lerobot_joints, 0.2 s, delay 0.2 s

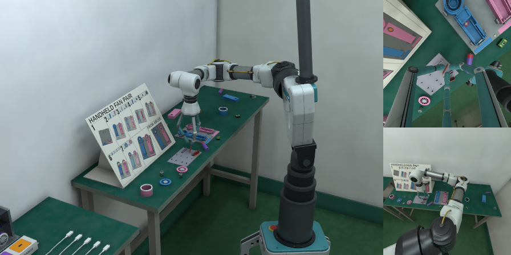R joints 82 48 -70 110 -98 101 72, 488 -156 52, 0 -1 -100, -97 23 0, 15, tips 0 -14 200, 11 7 199, -12 7 199. Torso joints 243. Base. Camera 550 1823 1097, -3 -90 -44, -100 3 0
{"j1.pos": 82.1, "j2.pos": 48.0, "j3.pos": -70.4, "j4.pos": 109.6, "j5.pos": -97.9, "j6.pos": 101.1, "j7.pos": 72.1, "grip.pos": 8, "thumb_x.pos": 0.0, "thumb_y.pos": -14.0, "thumb_z.pos": 199.6, "index_x.pos": 11.4, "index_y.pos": 6.7, "index_z.pos": 199.1, "middle_x.pos": -11.9, "middle_y.pos": 6.9, "middle_z.pos": 199.0, "t1.pos": 242.7, "forward.pos": 0.0, "left.pos": 0.0, "turn_left.pos": 0.0}

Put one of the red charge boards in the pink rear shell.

{"j1.pos": 82.0, "j2.pos": 46.1, "j3.pos": -70.8, "j4.pos": 109.2, "j5.pos": -98.5, "j6.pos": 100.9, "j7.pos": 71.9, "grip.pos": 9, "thumb_x.pos": 0.0, "thumb_y.pos": -14.2, "thumb_z.pos": 200.0, "index_x.pos": 12.5, "index_y.pos": 7.2, "index_z.pos": 199.6, "middle_x.pos": -12.9, "middle_y.pos": 7.5, "middle_z.pos": 199.5, "t1.pos": 242.7, "forward.pos": 0.2, "left.pos": -0.2, "turn_left.pos": 0.0}
